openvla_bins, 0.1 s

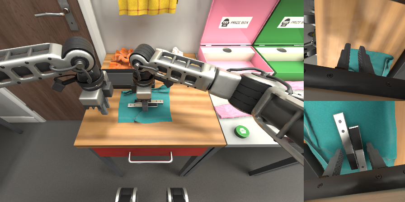R -26 7 544, 0 62 79, 0 79 -62, 50. L -161 25 464, 0 62 79, 0 -79 62, 18. Base. Head 0 52. Camera 1248, 0 -62 -79

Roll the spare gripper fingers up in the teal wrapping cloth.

129 125 124 128 128 128 116 129 128 128 128 128 128 41 128 128 128 128 128
